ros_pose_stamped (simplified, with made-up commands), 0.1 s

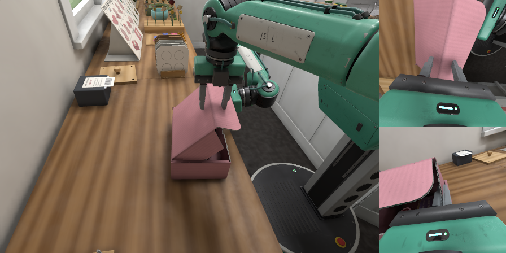R 589 -109 914, 97 -16 -19, -17 -99 -4, 2. L 594 19 996, -1 1 -100, -99 10 1, 48. Base. Camera 740 443 1310, -15 -73 -67, -99 16 5
right_pose: {position: {x: 0.5893, y: -0.1086, z: 0.9137}, orientation: {x: 0.768, y: -0.078, z: 0.635, w: 0.037}}
right_gripper: {position: 0.0021}
left_pose: {position: {x: 0.5942, y: 0.0187, z: 0.9963}, orientation: {x: 0.671, y: -0.742, z: -0.005, w: 0.001}}
left_gripper: {position: 0.0479}
base: {forward: 0.0000, left: 0.0000, turn_left: 0.000}

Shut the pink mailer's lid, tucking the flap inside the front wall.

right_pose: {position: {x: 0.5879, y: -0.1074, z: 0.9143}, orientation: {x: 0.778, y: -0.077, z: 0.623, w: 0.033}}
right_gripper: {position: 0.0005}
left_pose: {position: {x: 0.6047, y: 0.0182, z: 0.9805}, orientation: {x: 0.670, y: -0.741, z: 0.032, w: -0.034}}
left_gripper: {position: 0.0379}
